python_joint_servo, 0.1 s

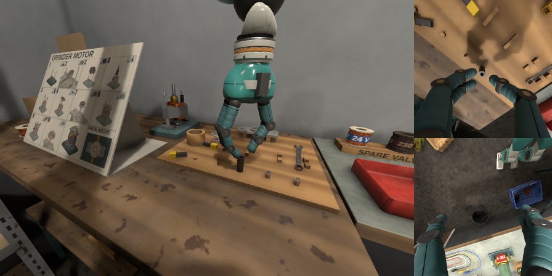R joints 79 111 -53 131 114 -88 -47, 304 -357 194, 0 0 -100, 0 100 0, 126, tips 0 -75 146, 12 74 147, -12 74 147. L joints 125 65 -122 118 -75 55 34, 410 196 67, 0 0 -100, 86 -51 0, 22, tips 0 20 145, 12 -19 147, -12 -19 147. Torso joints 468. Base. Head 44 23. Camera 174 65 194, 66 65 -38, 70 -71 0
right.servo_j([1.381, 1.946, -0.919, 2.295, 1.981, -1.543, -0.818])
right.gripper.move(0.126)
right.move_thumb(0.000, -0.075, 0.146)
right.move_index(0.012, 0.074, 0.147)
right.move_middle(-0.012, 0.074, 0.147)
left.servo_j([2.179, 1.131, -2.125, 2.056, -1.306, 0.961, 0.592])
left.gripper.move(0.022)
left.move_thumb(0.000, 0.020, 0.145)
left.move_index(0.012, -0.019, 0.147)
left.move_middle(-0.012, -0.019, 0.147)
torso.move(0.468)
base.move(0.000, 0.000, 0.000)
head.move(0.775, 0.395)

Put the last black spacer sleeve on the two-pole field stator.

right.servo_j([1.381, 1.947, -0.919, 2.295, 1.982, -1.542, -0.819])
left.servo_j([2.149, 1.114, -2.134, 2.054, -1.341, 0.932, 0.613])
left.move_thumb(0.000, 0.019, 0.145)
left.move_index(0.012, -0.020, 0.147)
left.move_middle(-0.012, -0.020, 0.147)
